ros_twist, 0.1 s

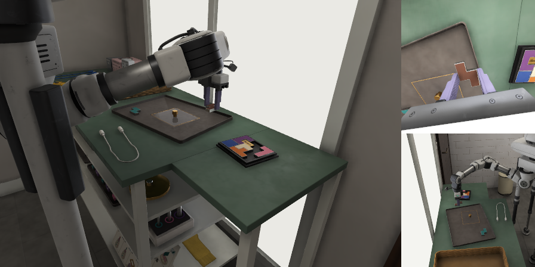R 756 -258 86, -1 0 -100, -52 -86 0, 43. Base. Camera -143 -457 403, 87 23 -43, 27 -96 3

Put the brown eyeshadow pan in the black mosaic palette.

twist: {linear: {x: -0.175, y: -0.146, z: 0.002}, angular: {x: 0.02, y: 0.03, z: -0.17}}
gripper: {position: 0.037}
cmd_vel: {linear: {x: 0.000, y: 0.000}, angular: {z: 0.00}}
